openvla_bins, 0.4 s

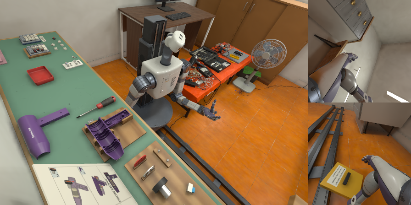R 47 489 1318, 23 56 79, 25 76 -61, 96, tips 15 -25 116, 21 118 117, 4 119 118, -13 119 114, -28 116 93. L 444 41 1044, 15 -58 -80, 9 -80 60, 96, tips 15 24 116, 21 -118 117, 4 -118 118, -13 -119 114, -29 -115 94. Base. Camera 1399, 14 -67 -73

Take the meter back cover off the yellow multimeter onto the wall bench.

130 144 153 139 131 134 255 128 128 128 128 128 128 128 128 128 128 128 128 128 128 128 128 128 128 128 128 128 255 128 128 128 128 128 128 128 128 128 128 128 128 128 128 128 128 128 128
